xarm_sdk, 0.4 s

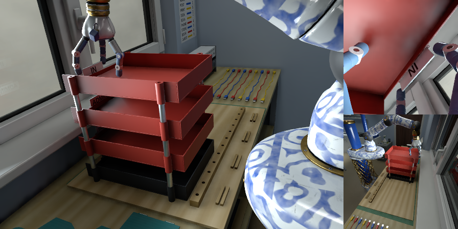R 691 -134 321, 19 1 -98, 98 1 19, 112, tips 0 -63 147, 55 32 147, -55 32 147. Base. Camera 156 485 519, 41 -81 -42, -91 -42 -8
arm.set_servo_cartesian([690.7, -134.1, 321.2, 169.3, -0.3, 90.6])
arm.set_gripper_position(667)
arm.move_thumb(0.0, -63.5, 146.6)
arm.move_index(55.2, 31.8, 146.6)
arm.move_middle(-55.4, 32.3, 146.6)
base.move(0.0, 0.0, 0.0)

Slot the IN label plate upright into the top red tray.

arm.set_servo_cartesian([686.6, -134.0, 330.5, 169.3, -0.3, 90.6])
arm.set_gripper_position(671)
arm.move_thumb(0.0, -63.2, 146.5)
arm.move_index(55.5, 32.2, 146.5)
arm.move_middle(-55.7, 32.5, 146.5)
base.move(0.0, 0.1, 0.0)
